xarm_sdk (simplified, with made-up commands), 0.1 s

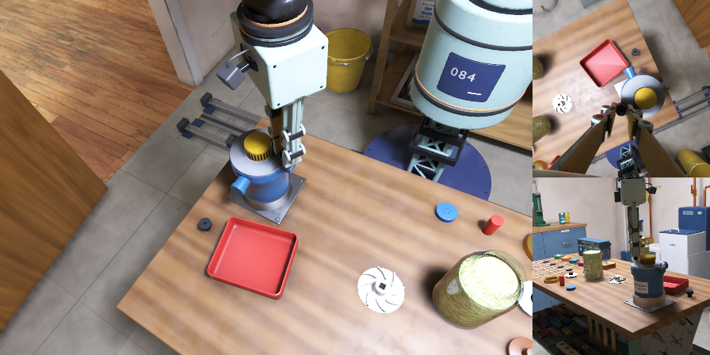R 631 -232 990, 1 0 -100, -56 -83 0, 24. Camera 955 -18 1481, -43 -36 -83, -51 85 -11
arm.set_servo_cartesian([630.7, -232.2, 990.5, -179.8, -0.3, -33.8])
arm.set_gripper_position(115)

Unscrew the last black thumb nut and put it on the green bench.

arm.set_servo_cartesian([631.3, -231.4, 995.5, -179.9, -0.1, -33.8])
arm.set_gripper_position(0)
